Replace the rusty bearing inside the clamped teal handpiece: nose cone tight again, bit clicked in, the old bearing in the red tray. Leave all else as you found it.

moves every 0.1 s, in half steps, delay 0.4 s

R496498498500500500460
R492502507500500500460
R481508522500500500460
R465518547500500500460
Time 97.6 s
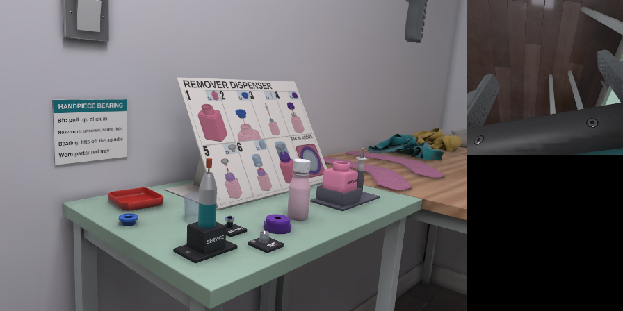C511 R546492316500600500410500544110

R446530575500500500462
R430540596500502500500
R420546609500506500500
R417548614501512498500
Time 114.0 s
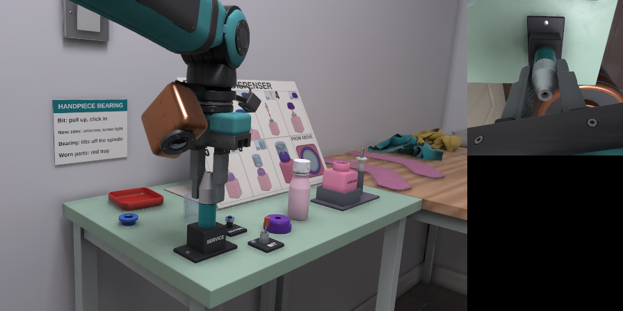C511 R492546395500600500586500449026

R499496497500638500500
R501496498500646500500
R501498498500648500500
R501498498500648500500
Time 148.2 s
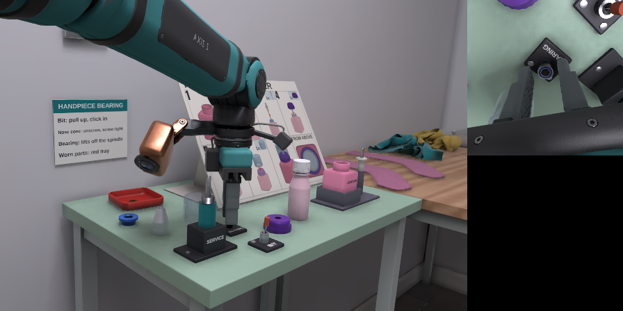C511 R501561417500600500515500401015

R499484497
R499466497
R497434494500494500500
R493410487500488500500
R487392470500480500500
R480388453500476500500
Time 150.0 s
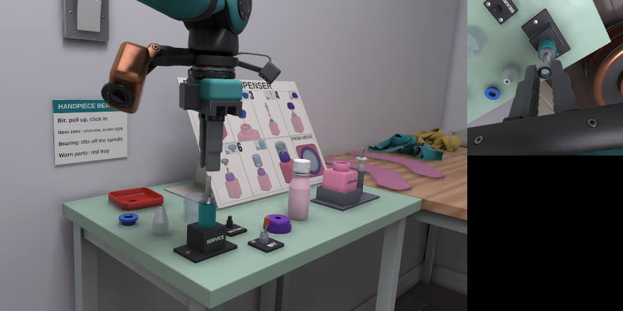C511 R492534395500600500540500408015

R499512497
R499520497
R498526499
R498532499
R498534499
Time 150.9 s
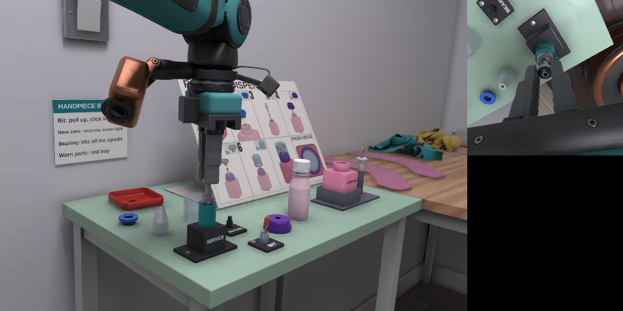C511 R492541395500600500540500408015

R498528499498500499500
R500526500
R500516500
R499506497
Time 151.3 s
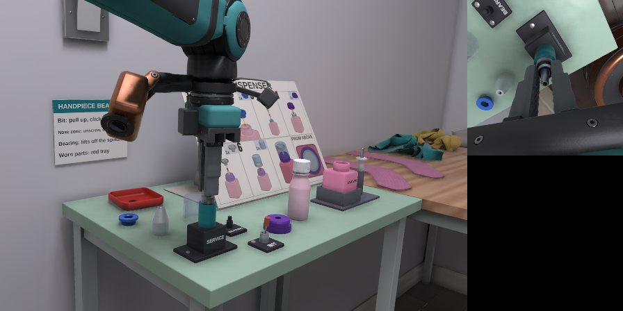C511 R492543395500600501540501408015

R499504497
R499504497500500500511
hold
hold
R499494497
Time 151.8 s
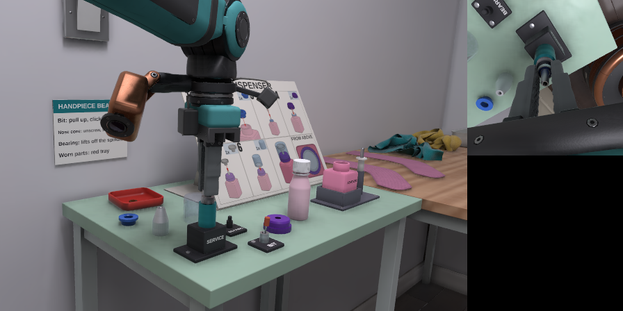C511 R492543395500600500540500408015

hold
hold
hold
R498484499
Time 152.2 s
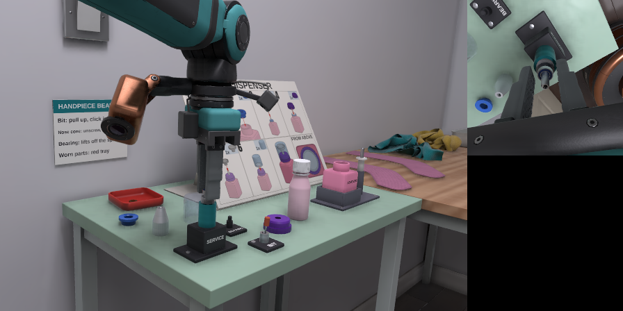C511 R492544395500600500540500408026

R498472499
R498454499
R497446501
R484446509500494500500
R467456523500488500514
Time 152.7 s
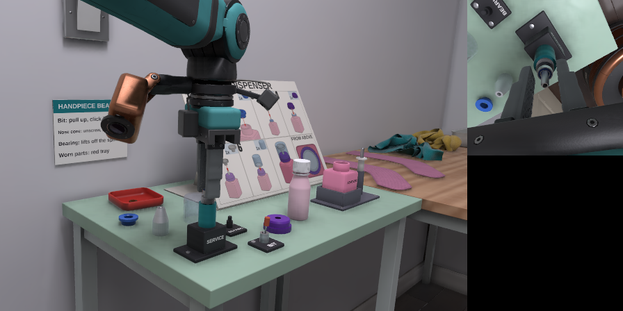C511 R492543395500600500540500408026

R438482543500478500500
R417508560500470500500
R410544565500464500500
R417568560500462500500
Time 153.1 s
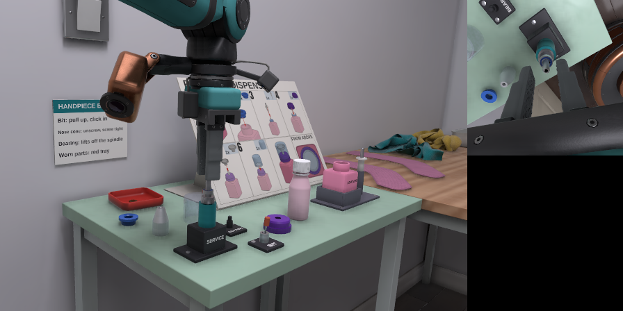C511 R490534396500600500542500409037

R440582543500466500500
R460582528502472501500
R479564514502480501500
R491544504
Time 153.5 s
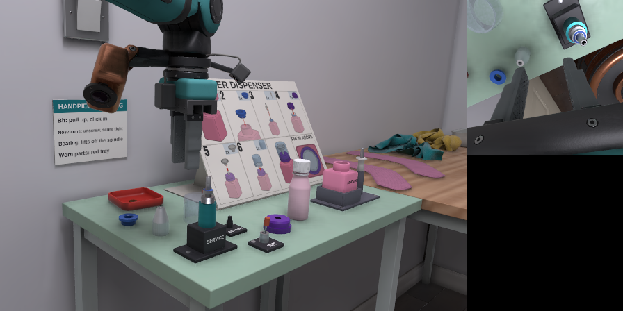C511 R477539406500600500558499418040

R498524499500494500500
hold
hold
hold
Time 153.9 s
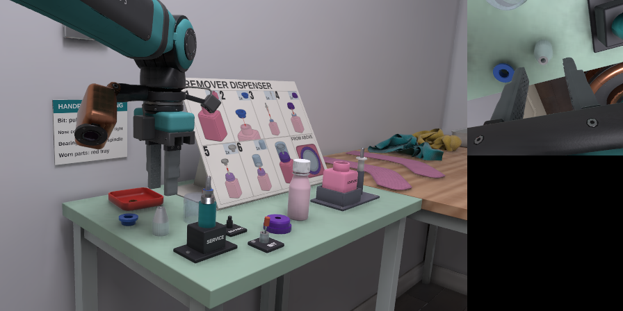C511 R472550410500600500568500426040

hold
hold
hold
hold
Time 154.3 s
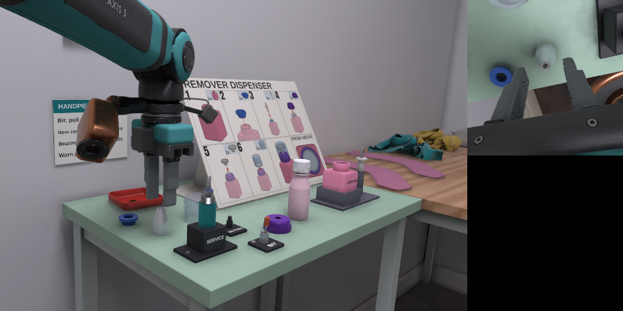C511 R472552410500600500569500428040

hold
R502516496
R502536496
R501556498
R501562498
R501554498
R501538498
R499520497
R499508497
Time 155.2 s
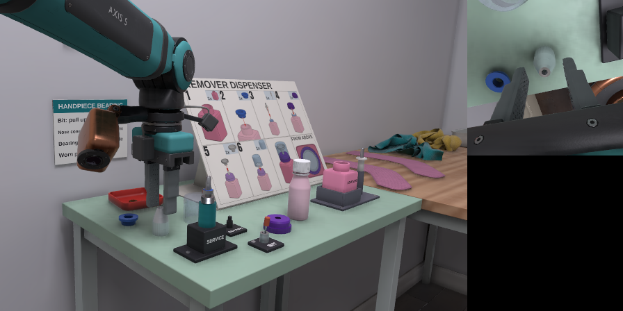C511 R472560410500600500569500428040

hold
hold
R501498498500500500460
hold
